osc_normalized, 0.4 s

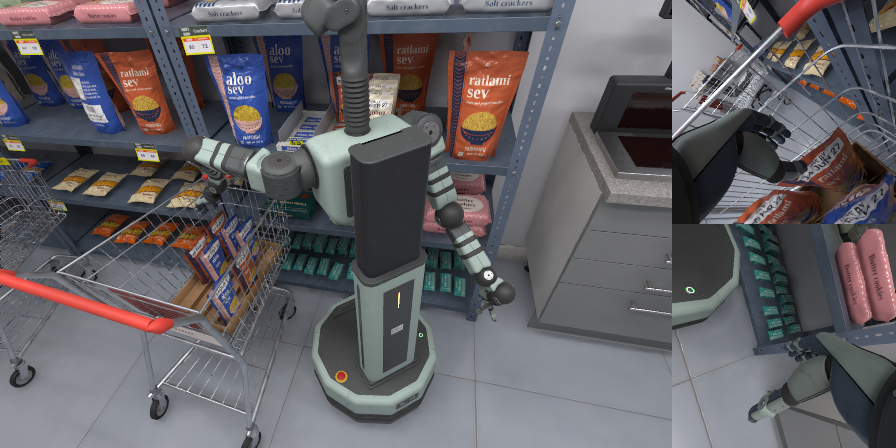R -214 -355 490, -19 -13 -97, 94 -30 -15, 81, tips 13 -10 103, 18 89 104, 3 90 105, -11 90 102. L 581 417 721, 9 -1 -100, -71 -70 -6, 37, tips 13 -14 104, 17 -64 105, 3 -65 105, -11 -65 102. Base. Camera -704 392 1631, 69 -28 -67, -44 -89 -8

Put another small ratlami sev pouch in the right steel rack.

[0.000, 0.000, 0.000, 0.000, 0.000, 0.000, -1.00, 0.000, 0.000, 0.000, 0.000, 0.000, 0.000, 0.000, 0.000, 0.000, 0.000, 0.000, 0.000, 0.008, 0.001, -0.301, -0.002, 0.005, 0.000, 0.07, 0.000, 0.000, 0.000, 0.000, 0.000, 0.000, 0.000, 0.000, 0.000, 0.000, 0.000, 0.000, 0.000, 0.000, 0.000]
